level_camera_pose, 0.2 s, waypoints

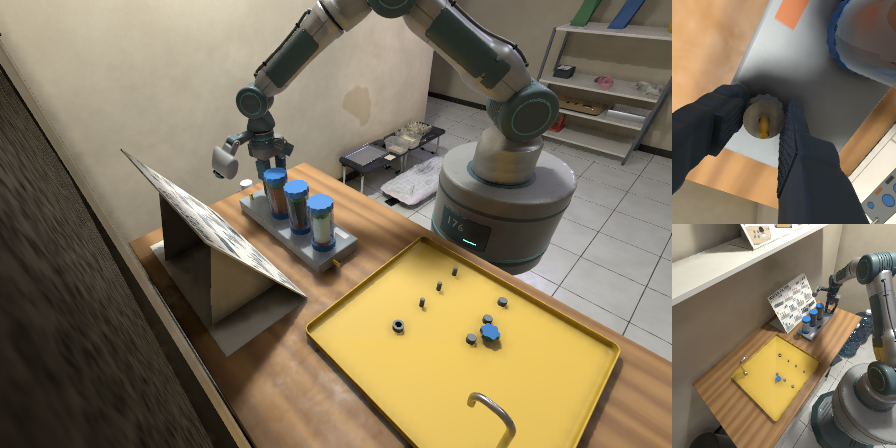R -207 508 777, -1 100 -8, -57 -7 -82, 30. Base. Camera 569, -3 64 77, 100 4 0
R448627444499600492443493418030 B500500500

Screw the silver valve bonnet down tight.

R447627445496600494411493454019
